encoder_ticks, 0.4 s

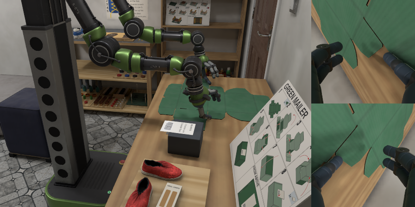R joints 1 19 69 1 -77 -57, 674 -157 846, 51 54 -67, 30 62 72, 66, tips 0 -43 146, 12 40 146, -12 40 146. L joints 5 20 68 2 -77 -61, 675 188 846, 51 -54 -67, -30 61 -73, 66, tips 0 42 145, 12 -41 146, -12 -41 146. Torso joints 695. Base. Camera 623 -1219 1378, -16 88 -44, 98 18 -1
2064,2266,2837,2059,1172,1397,66,0,-43,146,12,40,146,-12,40,146,2108,2271,2827,2076,1174,1359,66,0,42,145,12,-41,146,-12,-41,146,695,0,0,2048

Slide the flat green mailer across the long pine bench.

2064,2254,2854,2068,1168,1397,66,0,-42,146,12,41,146,-12,41,146,2108,2259,2847,2081,1166,1359,69,0,45,146,12,-42,147,-12,-42,147,694,-46,0,2048
